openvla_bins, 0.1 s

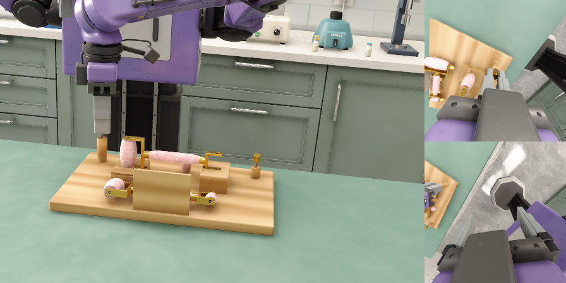R -281 -265 1168, -7 93 35, -67 -31 68, 94. L -203 -31 1029, -7 93 35, -16 -36 92, 13. Camera 437, 7 -93 -35

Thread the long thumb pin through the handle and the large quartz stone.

128 128 128 128 128 128 255 128 123 126 128 128 128 0
